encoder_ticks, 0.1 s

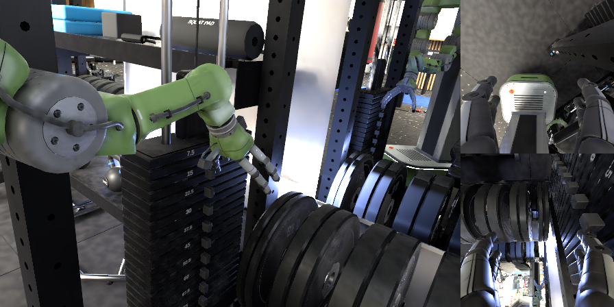R joints 34 35 7 54 153 72 83, 636 -600 732, 41 -40 -82, 71 71 0, 126, tips 18 -74 147, 18 74 147, -18 74 147, -18 -74 147. L joints -41 2 15 86 133 131 -97, 383 -62 652, 0 0 -100, 0 -100 0, 126, tips 18 74 147, 18 -74 147, -18 -74 147, -18 74 147. Torso joints 598. Camera -66 -488 1045, 93 -10 -36, -8 -99 7
2430,2445,2130,2659,3786,2870,2992,126,18,-74,147,18,74,147,-18,74,147,-18,-74,147,1586,2075,2224,3025,3557,3534,947,126,18,74,147,18,-74,147,-18,-74,147,-18,74,147,598

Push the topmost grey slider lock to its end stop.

2428,2420,2142,2685,3779,2887,2984,126,18,-74,147,18,74,147,-18,74,147,-18,-74,147,1586,2074,2224,3026,3557,3534,947,126,18,74,147,18,-74,147,-18,-74,147,-18,74,147,598
